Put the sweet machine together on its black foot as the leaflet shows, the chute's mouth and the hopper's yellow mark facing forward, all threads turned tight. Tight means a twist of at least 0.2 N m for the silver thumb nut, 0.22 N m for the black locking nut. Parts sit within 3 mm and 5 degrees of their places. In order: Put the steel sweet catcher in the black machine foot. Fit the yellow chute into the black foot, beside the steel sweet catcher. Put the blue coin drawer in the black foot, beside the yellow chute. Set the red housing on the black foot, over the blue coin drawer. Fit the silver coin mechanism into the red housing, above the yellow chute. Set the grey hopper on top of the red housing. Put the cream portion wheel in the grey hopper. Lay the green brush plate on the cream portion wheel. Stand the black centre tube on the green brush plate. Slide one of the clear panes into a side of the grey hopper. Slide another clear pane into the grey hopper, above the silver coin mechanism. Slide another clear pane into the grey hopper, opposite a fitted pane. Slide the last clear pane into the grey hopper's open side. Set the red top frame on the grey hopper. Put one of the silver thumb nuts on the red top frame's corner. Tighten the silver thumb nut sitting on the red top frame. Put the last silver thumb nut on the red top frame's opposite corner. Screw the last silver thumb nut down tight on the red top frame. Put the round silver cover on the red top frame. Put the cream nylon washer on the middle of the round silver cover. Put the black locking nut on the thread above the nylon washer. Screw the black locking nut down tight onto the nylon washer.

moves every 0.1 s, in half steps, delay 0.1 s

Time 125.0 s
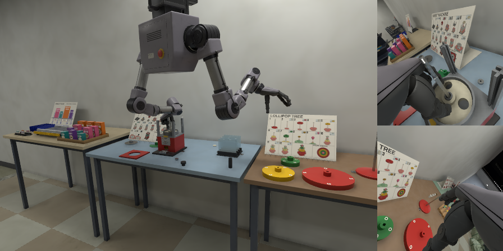C511 R624543567530592475595470501096t515488623i526605624m505606625r484606622l460602603e545536513 L459581663514598517576500435027t515483624i523424626m505457574r489460566l473463559e422532573

L487446474
L492464485
L497484494
hold
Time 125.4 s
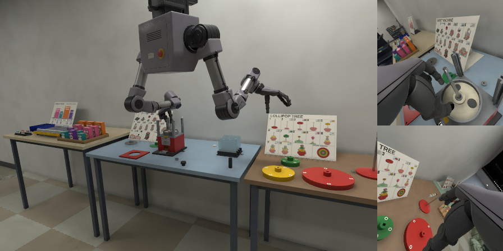C511 R624543567530592475595470501096t515488623i526605624m505606625r484606622l460602603e545536513 L457573659514598517576500435027t515483624i523424626m505457574r489460566l473463559e421531568

L500500500
hold
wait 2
L500482500
L500462500
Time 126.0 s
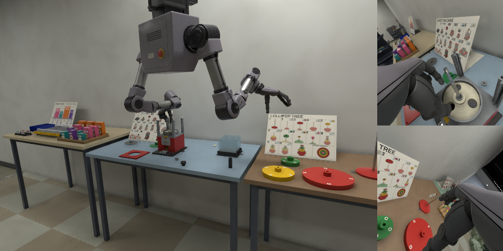C511 R624543567530592475595470501096t515488623i526605624m505606625r484606622l460602603e544536513 L457573659514598517576500435027t515483624i523424626m505457574r489460566l473463559e421531568

L500448500
L500446500
L500452500
L500462500
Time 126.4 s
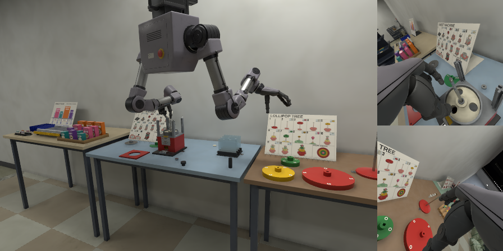C511 R624543567530592475595470501096t515488623i526605624m505606625r484606622l460602603e544536513 L457561659514598517576500435027t515483624i523424626m505457574r489460566l473463559e423531569

L500478500
hold
hold
hold
B497501505
